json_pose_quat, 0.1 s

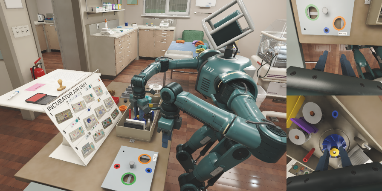R 469 101 71, 0 0 -100, -72 70 0, 30. L 327 391 155, 0 -1 -100, -33 -94 1, 37. Base. Camera 377 952 630, 7 -89 -45, -100 -9 2
{"right": {"position": [0.469, 0.101, 0.071], "rotation": [0.003, -0.389, 0.921, 0.001], "gripper": 0.030}, "left": {"position": [0.327, 0.391, 0.155], "rotation": [0.006, 0.985, -0.170, -0.001], "gripper": 0.037}, "base": [0.000, 0.000, 0.000]}

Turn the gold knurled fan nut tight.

{"right": {"rotation": [0.002, -0.386, 0.922, 0.001], "gripper": 0.000}}
